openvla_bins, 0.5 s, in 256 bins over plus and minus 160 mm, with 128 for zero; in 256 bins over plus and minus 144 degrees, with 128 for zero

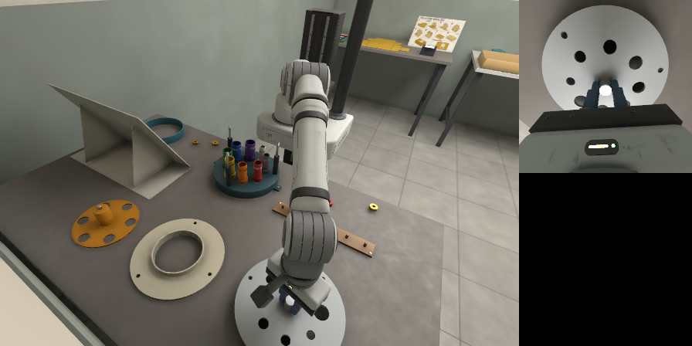R 63 266 518, -5 77 64, -70 -48 53, 23. Base. Camera 578, 5 -77 -63

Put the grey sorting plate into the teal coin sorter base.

127 127 128 128 128 128 0 82 132 124
